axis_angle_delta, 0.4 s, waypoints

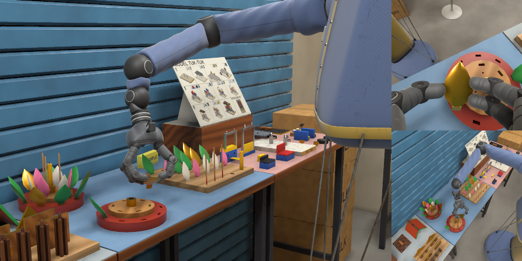R 631 -37 81, -27 44 -86, 85 53 0, 36, tips 0 -29 158, 15 29 160, -15 30 160. Base. Camera 274 1370 503, 16 -97 -19, -99 -16 -1

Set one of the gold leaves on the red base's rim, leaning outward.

position: -1.8 10.7 -0.4; rotation: 0.90 0.22 0.38 19.4; gripper: 3.3; thumb: 0.0 0.1 0.0; index: 0.0 -0.2 -0.1; middle: 0.0 -0.1 -0.1
base: 0.0 0.0 0.0
